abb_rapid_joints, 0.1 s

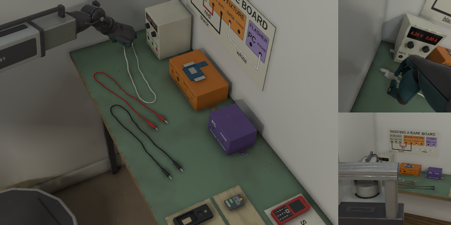R joints -6 78 110 -10 -43 51, 746 79 888, 11 32 -94, 84 -53 -9, 0, tips 18 34 104, 19 60 104, 7 33 75, -8 30 68, -17 31 60. Torso joints 702. Camera -9 -1044 1994, 44 50 -75, 74 -67 -1
MoveAbsJ [-6.1,78.2,109.8,-10.5,-43.0,51.2], vmax, fine, tool0;
g_MoveTo 0.0;
Set_thumb [17.7,34.2,104.4];
Set_index [18.6,59.9,104.0];
Set_middle [6.8,32.8,75.2];
Set_ring [-8.0,29.7,68.5];
Set_little [-16.8,30.8,60.4];
Set_torso [702.1];

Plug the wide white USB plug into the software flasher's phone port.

MoveAbsJ [-2.7,79.5,96.8,-11.9,-46.1,55.3], vmax, fine, tool0;
Set_thumb [17.7,35.5,102.5];
Set_index [19.2,56.7,102.4];
Set_middle [6.7,32.8,75.1];
Set_ring [-8.2,29.6,66.9];
Set_little [-16.5,30.7,61.0];
